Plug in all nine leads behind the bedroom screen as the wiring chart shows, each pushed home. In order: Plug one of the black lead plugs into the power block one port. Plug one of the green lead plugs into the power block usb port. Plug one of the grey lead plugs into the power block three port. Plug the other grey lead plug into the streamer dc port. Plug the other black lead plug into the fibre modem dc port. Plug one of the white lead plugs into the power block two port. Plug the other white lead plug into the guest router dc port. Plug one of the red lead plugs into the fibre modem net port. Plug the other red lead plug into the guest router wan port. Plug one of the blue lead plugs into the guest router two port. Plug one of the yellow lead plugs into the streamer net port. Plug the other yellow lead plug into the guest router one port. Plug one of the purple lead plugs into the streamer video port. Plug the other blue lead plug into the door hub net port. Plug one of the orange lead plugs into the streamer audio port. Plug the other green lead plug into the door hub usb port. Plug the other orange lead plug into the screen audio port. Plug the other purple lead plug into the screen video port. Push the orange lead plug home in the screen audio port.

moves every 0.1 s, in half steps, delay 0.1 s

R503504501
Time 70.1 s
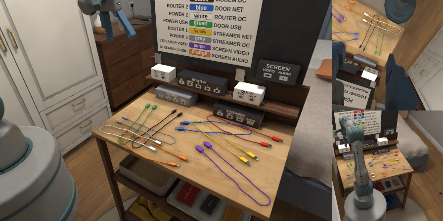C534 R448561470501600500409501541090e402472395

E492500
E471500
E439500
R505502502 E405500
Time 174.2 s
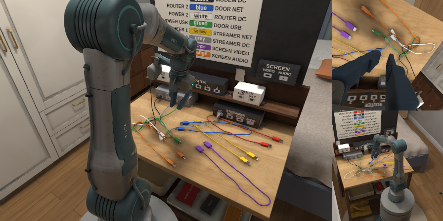C534 R507621440488598516417481553019e476523351

R470512516500476500500
R450518529500458500500
R438522537499448503500
R429524541499442503500
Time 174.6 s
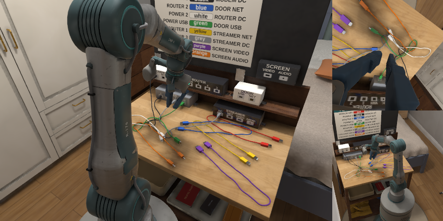C534 R501623444485598514410481539016e477524354

R428524542499440503500
R427524541501438504500
R428526540500440504500
R430526542500440504500
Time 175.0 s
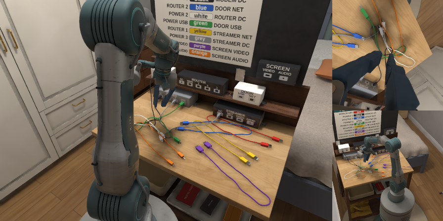C534 R487628453480598505402480499016e477527366

R429524543500440502500
R431526542500440502500
R432528538499440502500
R437532537498440504500
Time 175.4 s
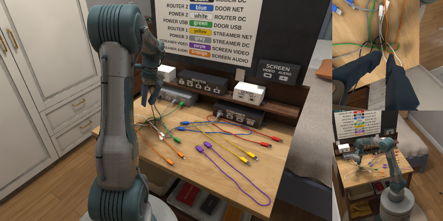C534 R472633462479598495412479457016e474532379

R441538535498440503500
R451548531499440502500
R458558523500444500500
R470560514500454500500
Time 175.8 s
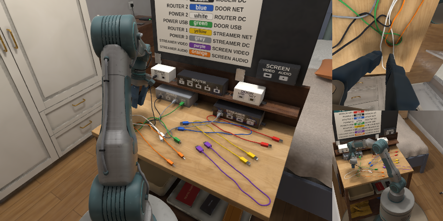C534 R460641470483597484439477425016e470540393

R480558506500466500500
R488554500501478502500
R490550494501488502500
R493544490
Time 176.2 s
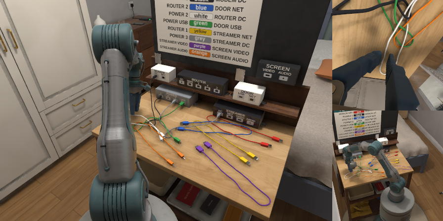C534 R455652472487597479461476411016e466547401

R496536491500500500493
R499522492
hold
R499502498
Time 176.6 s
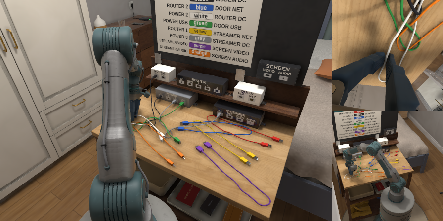C534 R454660471488597479463476410008e465549404

R499502498502500499492
hold
hold
hold
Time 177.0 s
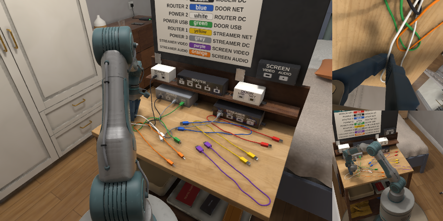C534 R454660471488597479463476410000e465548404

hold
hold
R488496507
R473490518
R464484522
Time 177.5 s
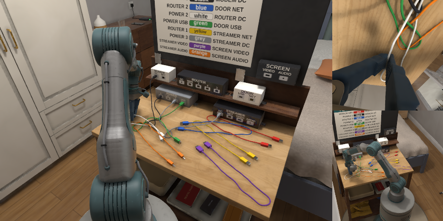C534 R452659472488597479463476410000e465549404

R463482520
R462480518
R460482519
R458482518
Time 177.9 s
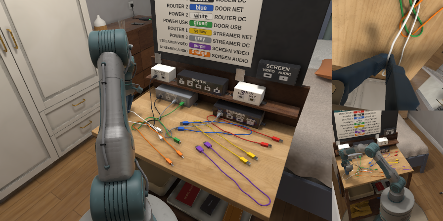C534 R444655477488597479463476410000e461551406

R458480518
R457478516
R457480516
R457482516
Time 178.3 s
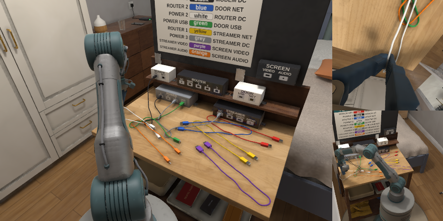C534 R435651481488597479463476410000e457553407

R457480516
R457480516
R459480516
R468486512
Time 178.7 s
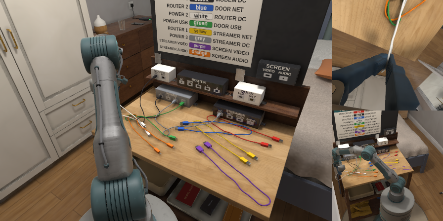C534 R426647485488597479463476410000e453556409

R479490507
R488494503
R494496501
R497498499
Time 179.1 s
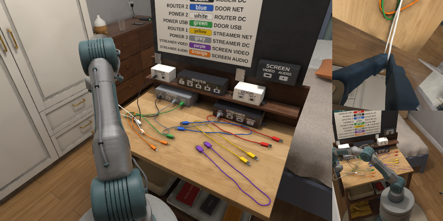C534 R422645487488597480463476410000e451558411

R499500498
hold
hold
hold
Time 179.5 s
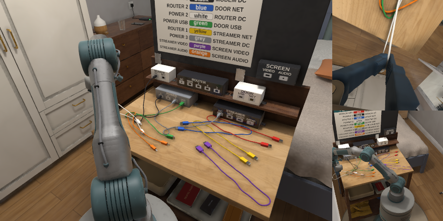C534 R421645487488597480463476410000e450558411

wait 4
R503500497
hold
hold
hold
R490510482501494502500
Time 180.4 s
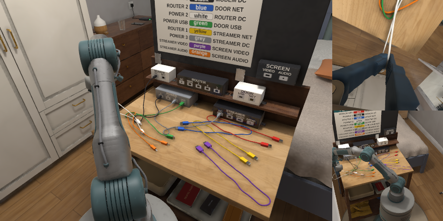C534 R422645487488597480463476410000e450558411

R477518466501486502500
R468524455501482502500
R467526453503480503500
R467528452503480503500
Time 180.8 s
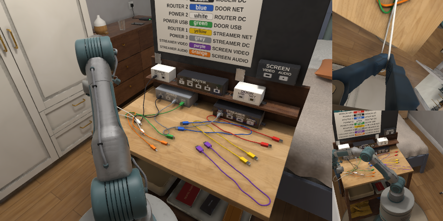C534 R418648482489597479470476408000e448556408

R468528449501480504500
R470524450501480502500
R475518452500482502500
R477514453503484504500
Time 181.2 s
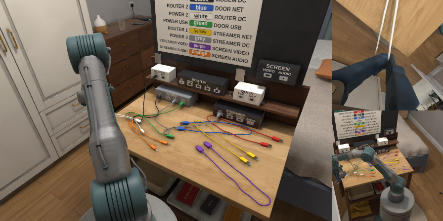C534 R411653472490597479484477404000e445552404

R483512454503486504500
R484508452500486502500
R485508453500486502500
R485508453500484502500
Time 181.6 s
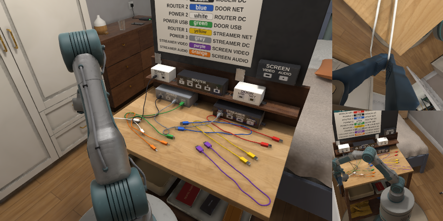C534 R407656463491597479495478403000e443549399

R486508453500484502500
R485506452500486502500
R487506454500486502500
R489506464500488502500
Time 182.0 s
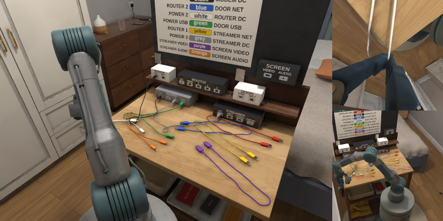C534 R403657453492597478506478403000e442545394

R494504476500492502500
R497502486
R499502490500498500500
R499502494
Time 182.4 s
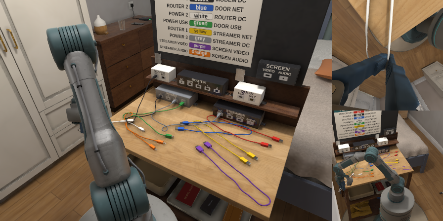C534 R402658448492597478512479403000e441544392

hold
hold
hold
hold
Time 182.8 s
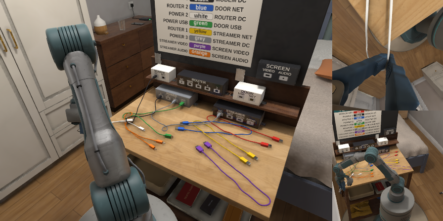C534 R401658448492597478513479403000e441544391

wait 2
E508500
E530500
E564500
E598500
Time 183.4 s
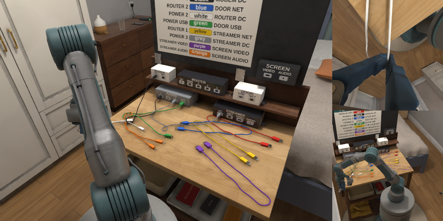C534 R401658448492597477513479403000e441544392

E624500
E635500
R501500496 E629500
E607500
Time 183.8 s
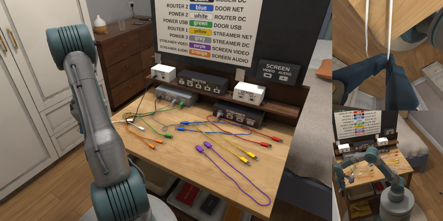C534 R401658448492597477513479403000e441544392

E572500
hold
hold
hold
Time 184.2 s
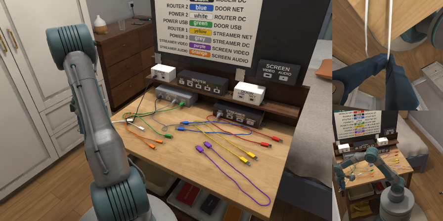C534 R401658447492597477513479403000e441544391

hold
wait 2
R489502494
R476504490
R469504485
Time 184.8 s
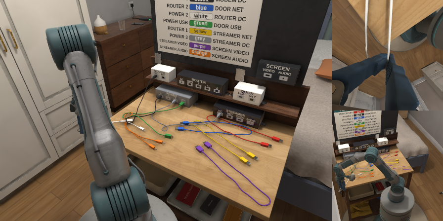C534 R401658447492597477513479403000e440544391

R469504485
R471504486
R473504486
R477502488
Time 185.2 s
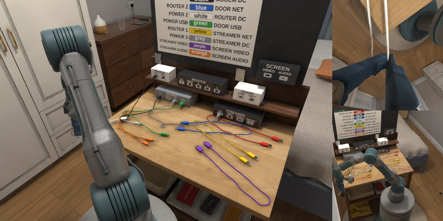C534 R394659445492597478513479403000e437544391

R482502490
R490502492
R493502495
hold
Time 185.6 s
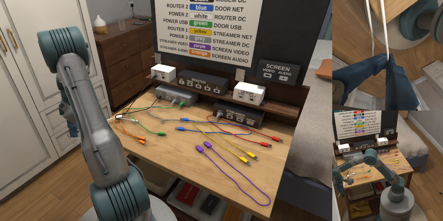C534 R391659443492597478513479403000e436545390

hold
R499500496
hold
hold
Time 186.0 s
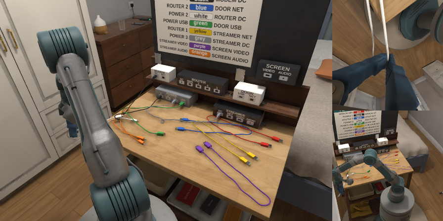C534 R390660443492597477513479403000e435545390

hold
hold
hold
R517494495502490501500
R535488491502480501500
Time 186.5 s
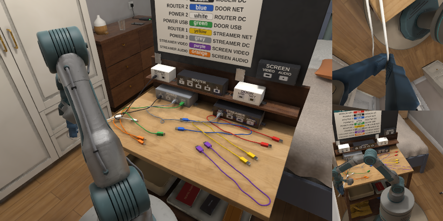C534 R390659443492597478513479403000e435545390

R549482488499474502500
R553482488500470500500
R556482485500468500500
R553484479500468500500
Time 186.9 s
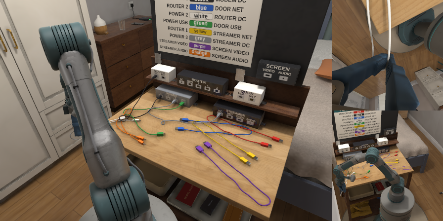C534 R399656442495597477529479407000e439541388

R552484474500470500500
R549484469501470498500
R548484464501468498500
R546484463500468500500
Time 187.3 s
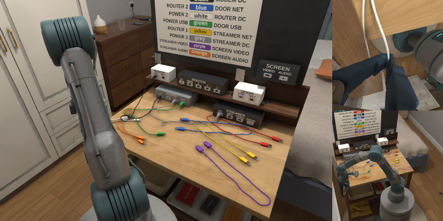C534 R409653437500597477550480416000e444537382

R548486466500468500500
R548488467500470500500
R550490470499470498500
R552490472499470498500
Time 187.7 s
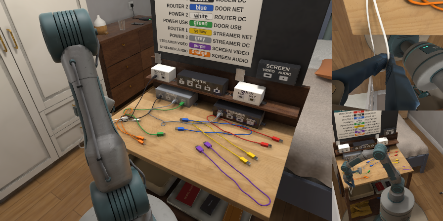C534 R419650430505597478567480429000e449532375

R551490476502470499500
R549492477502472499500
R538494481500478500500
R523498488500486500500
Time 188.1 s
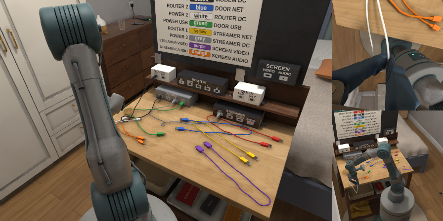C534 R429647425510597480581480445000e453529369

R510498494
R507500495499498498500
R505500496499498498500
hold
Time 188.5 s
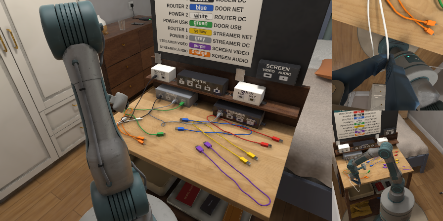C534 R432647424511597480584480450000e455528367

hold
hold
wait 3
R502518493
R502534489
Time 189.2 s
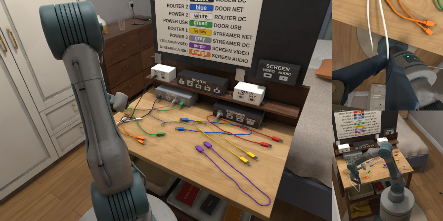C534 R433647424512597480585479451000e455528367

R501544485
R500542483
R500536477
R500526470
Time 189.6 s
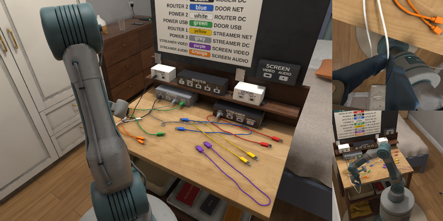C534 R433655421512597480585479451000e453529370

R500516464
R499510462
R499506462
R499506462
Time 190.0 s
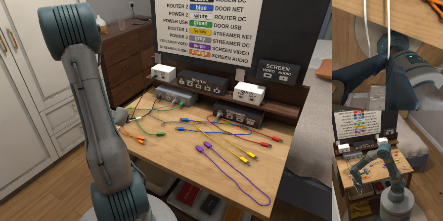C534 R433658415512597480585479451000e453529368

R499504468
R500504477
R501502485
R501502491
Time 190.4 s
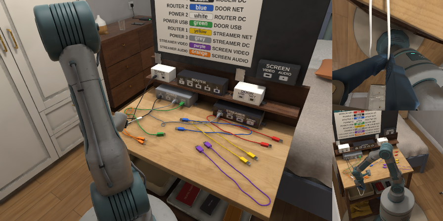C534 R432659409512597480585479451000e453527365

hold
R501502496
hold
hold
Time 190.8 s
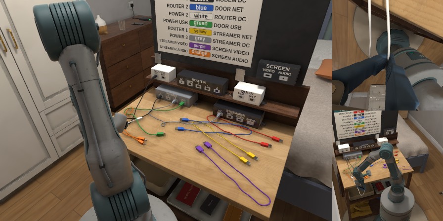C534 R432659408512597480585479451000e453527364

hold
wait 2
R480492509500508500500
R456482520501516502500
R436474530501524502500
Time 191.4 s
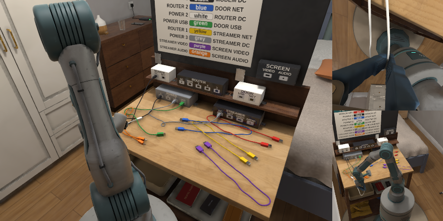C534 R431659408512597480584479449000e453527365

R428470534499528503500
R421468539499530503500
R424468544500530504500
R426468548500530504500
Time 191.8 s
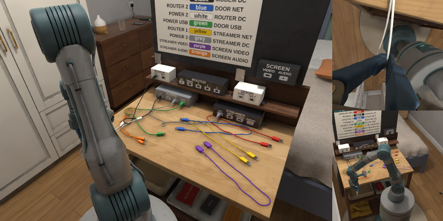C534 R417652416507597478573480434000e449529368

R429470552501530504500
R433472558501530504500
R435474563501530504500
R439474566501530504500
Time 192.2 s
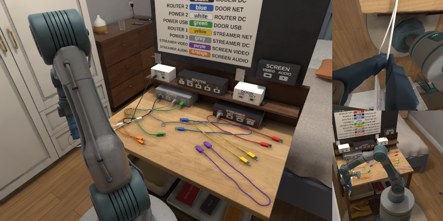C534 R402646427500597478557482420000e444533374

R438474566502530504500
R442474566502530504500
R443476567502530504500
R450480565502528504500
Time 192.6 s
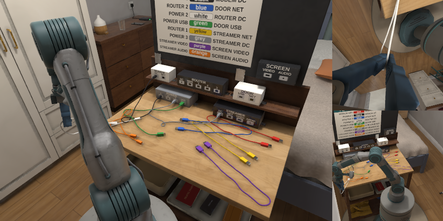C534 R389640441493598479539483410000e439538382

R457482558501524503500
R463484553501522503500
R466486553503520503500
R468486554503520503500
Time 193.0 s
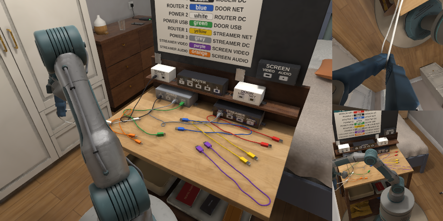C534 R379636454489598481522484404000e435545389

R469486555503522503500
R467486555501522502500
R470486552501520502500
R478490538502514502500
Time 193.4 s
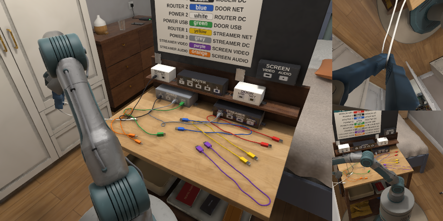C534 R373633466484598484507485401000e431551396

R486494522502510500500
R493498509
R495500505502502500500
R500500502502502502500
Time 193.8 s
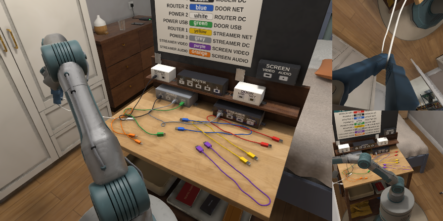C534 R369631472483598486500486401000e429556400

R500498500
hold
R500500498
hold
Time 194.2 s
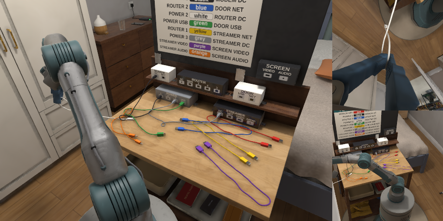C534 R369631473482598487499486401000e429556400

hold
hold
hold
hold
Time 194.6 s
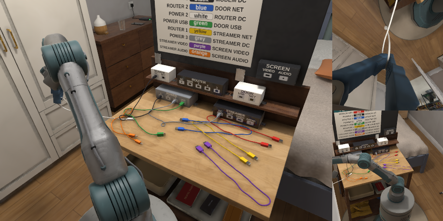C534 R369631473482598487499486401000e429556400

R503504472500492500500
R504508446500484500500
R504512418500478500500
R507516406502474500500
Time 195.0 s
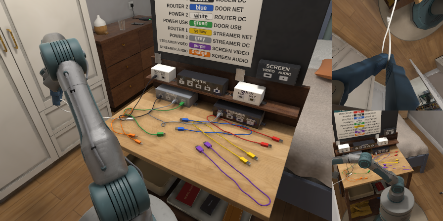C534 R369632468483597485504486401000e429553397

R511516398500472500500
R517514399500470500500
R524516401500470500500
R530516400500470500500
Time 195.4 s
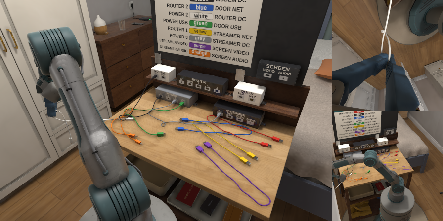C534 R371635448486598483524487404000e432543386

R535512402498470499500
R539512406498472499500
R541512411498472499500
R536510416498474499500
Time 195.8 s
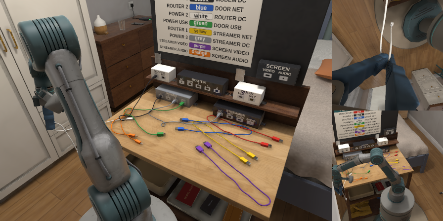C534 R378638429489598481543487411000e437535374

R529506430500478497500
R521506443501484498500
R517506452500486500500
R514506454497486500500
